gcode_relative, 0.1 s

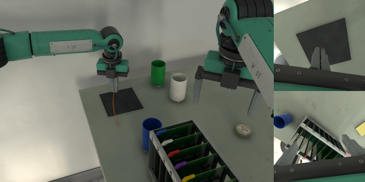R 497 -484 270, 0 0 -100, 0 -100 0, 110. L 719 -92 55, 0 -1 -100, 23 -97 1, 1. Camera 3 -470 658, 74 29 -61, 37 -93 0

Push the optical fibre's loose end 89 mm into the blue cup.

T2 G91 G1 X-1.9 Y-4.6 Z20.5 A0.3 B-0.9 C-0.5 S0.0
